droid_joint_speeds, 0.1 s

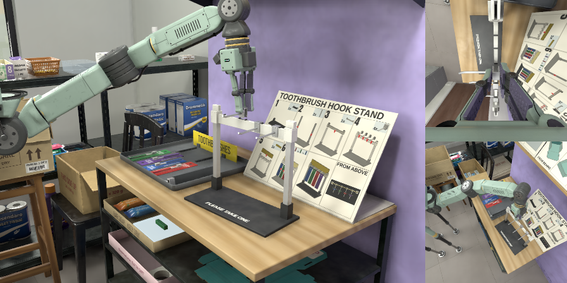R joints 8 118 88 36 70 106 -155, 788 -331 1117, 4 -13 -99, 96 28 1, 14. Torso joints 618. Base. Camera 221 -1261 1350, 44 85 -29, 89 -46 0

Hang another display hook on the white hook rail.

[-0.07, -0.04, -0.01, 0.14, -0.01, -0.06, -0.06, 1.00, 0.000, 0.000, 0.000, 0.00]
